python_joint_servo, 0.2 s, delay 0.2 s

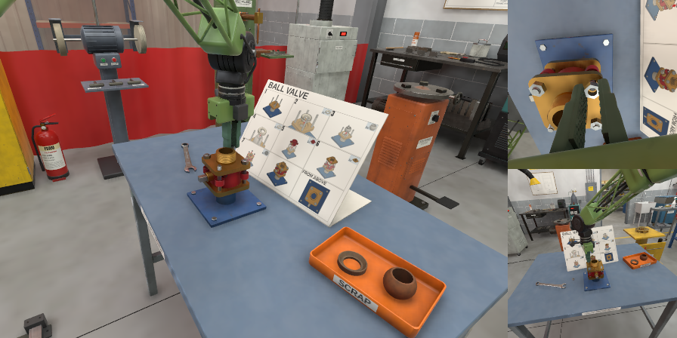R joints -11 49 74 0 57 -59, 1003 181 138, 0 0 -100, 94 -34 0, 16. Torso joints 588. Base. Camera 394 -186 466, 79 39 -48, 46 -89 5
arm.servo_j([-0.191, 0.849, 1.293, -0.004, 1.001, -1.026])
arm.gripper.move(0.016)
torso.move(0.588)
base.move(0.000, 0.000, 0.000)

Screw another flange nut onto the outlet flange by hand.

arm.servo_j([-0.191, 0.854, 1.294, -0.005, 0.995, -1.025])
arm.gripper.move(0.013)
